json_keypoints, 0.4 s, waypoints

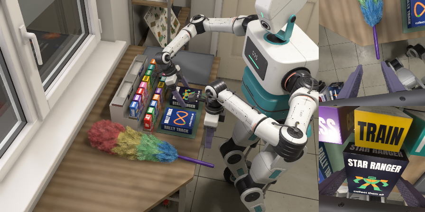R 361 -234 27, -44 22 -87, -45 -89 0, 119. L 397 222 197, 0 0 -100, -45 -89 0, 50. Base. Camera 784 1121 1255, -15 -72 -67, -98 21 -1
{"right": {"points": [413.2, -260.0, 131.9, 391.9, -172.1, 26.8, 329.5, -296.1, 27.5]}, "left": {"points": [396.7, 222.7, 317.3, 381.1, 190.9, 197.4, 412.8, 253.8, 197.2]}, "base": [0.0, 0.0, 0.000]}

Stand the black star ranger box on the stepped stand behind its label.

{"right": {"points": [413.6, -259.9, 203.4, 392.0, -173.0, 98.3, 330.4, -295.1, 98.9]}, "left": {"points": [397.2, 222.1, 317.4, 381.0, 190.9, 197.4, 412.7, 253.8, 197.4]}, "base": [-0.5, -0.1, 0.000]}
